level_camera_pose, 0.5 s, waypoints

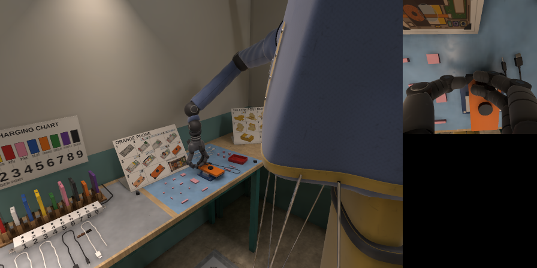R -52 632 1198, 2 100 1, 79 -2 61, 10, tips 0 -18 159, 15 15 161, -15 12 159. Base. Camera 676, -2 33 94, 100 5 0
R487658550502600501579498561010t500500500i500500500m500500500 B500500500

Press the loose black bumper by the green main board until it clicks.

R487658550502600501579498561016t500499499i500503500m500505501
